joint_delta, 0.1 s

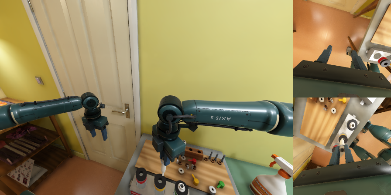R joints 102 10 -93 104 -79 87 -41, 353 37 240, 0 -1 -100, -71 -70 0, 16. L joints 106 76 -109 110 92 -85 33, 401 380 191, 1 0 -100, 0 -100 0, 62. Torso joints 330. Base. Camera 116 29 588, 86 28 -42, 31 -95 0

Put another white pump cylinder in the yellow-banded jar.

R491487494510492489522494 L500500500501500500500500 B500500500
